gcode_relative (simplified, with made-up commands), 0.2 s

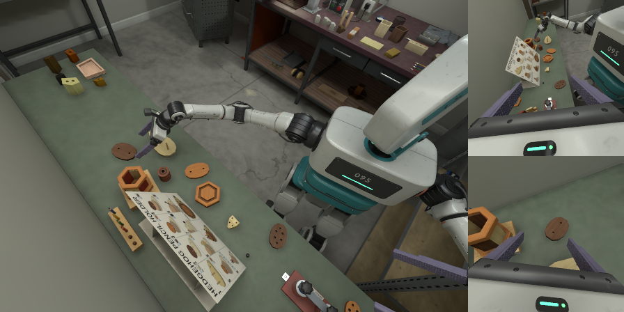R 324 -823 964, 46 -54 -71, -80 -60 -6, 116. L 434 79 1266, -11 -79 -60, -97 21 -10, 128. Base. Camera 648 -231 1789, -50 -22 -84, -49 87 7

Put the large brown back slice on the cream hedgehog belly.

T1 G91 G1 X11.4 Y-39.3 Z-23.1 A-0.4 B1.0 C-4.3 S116.0
